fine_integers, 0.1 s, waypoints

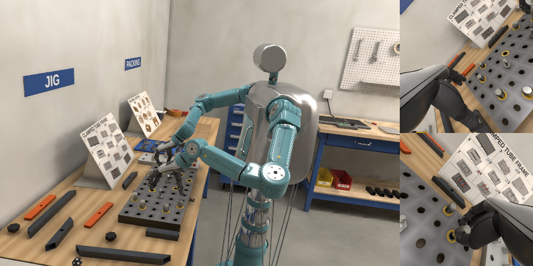R 499 -114 86, 0 0 -100, 99 -17 0, 16, tips 15 32 124, 24 62 125, 6 63 125. L 462 300 168, 0 0 -100, -94 34 0, 96, tips 15 12 123, 21 -106 124, 4 -106 125. Base. Camera 442 1331 733, -8 -95 -30, -99 5 10
49872,-11433,8640,24026,20218,-81,1588,1493,3157,12430,2446,6155,12511,634,6335,12489,46199,30019,16762,-18037,25699,-15,9600,1518,1196,12310,2120,-10565,12424,409,-10618,12530,0,0,0

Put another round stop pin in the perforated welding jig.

49874,-11429,8190,23943,20376,-45,97,1655,4558,12058,2292,5480,12331,604,5683,12230,46218,29998,16722,-18158,25612,-16,9600,1516,1195,12311,2121,-10562,12425,409,-10615,12531,1,65,-1
